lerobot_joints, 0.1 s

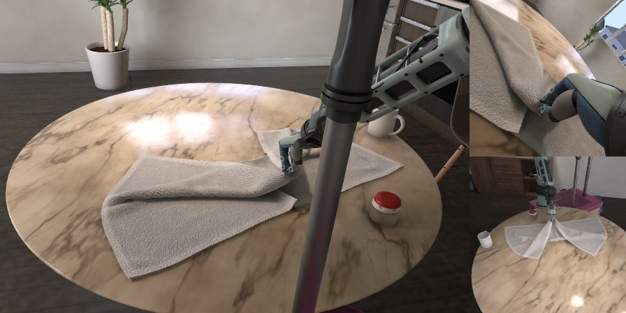R joints -26 12 42 126 -47 11 43, 488 424 823, 1 0 -100, 43 90 0, 0, tips 13 30 104, 18 43 106, 4 43 106, -11 38 102, -24 40 92. Camera -310 122 1337, 75 43 -50, 52 -85 5
{"j1.pos": -25.7, "j2.pos": 11.8, "j3.pos": 42.3, "j4.pos": 125.9, "j5.pos": -46.9, "j6.pos": 11.1, "j7.pos": 43.5, "grip.pos": 0, "thumb_x.pos": 13.1, "thumb_y.pos": 30.5, "thumb_z.pos": 103.7, "index_x.pos": 18.0, "index_y.pos": 42.7, "index_z.pos": 105.7, "middle_x.pos": 4.1, "middle_y.pos": 42.6, "middle_z.pos": 106.2, "ring_x.pos": -10.6, "ring_y.pos": 38.3, "ring_z.pos": 102.3, "little_x.pos": -23.6, "little_y.pos": 40.2, "little_z.pos": 91.6}

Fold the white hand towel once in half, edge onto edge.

{"j1.pos": -36.1, "j2.pos": 11.8, "j3.pos": 30.6, "j4.pos": 129.5, "j5.pos": -62.9, "j6.pos": 6.5, "j7.pos": 60.0, "grip.pos": 0, "thumb_x.pos": 17.7, "thumb_y.pos": 63.3, "thumb_z.pos": 85.6, "index_x.pos": 15.4, "index_y.pos": 20.9, "index_z.pos": 94.8, "middle_x.pos": 3.9, "middle_y.pos": 30.8, "middle_z.pos": 99.5, "ring_x.pos": -10.6, "ring_y.pos": 38.1, "ring_z.pos": 102.3, "little_x.pos": -23.6, "little_y.pos": 40.2, "little_z.pos": 91.6}
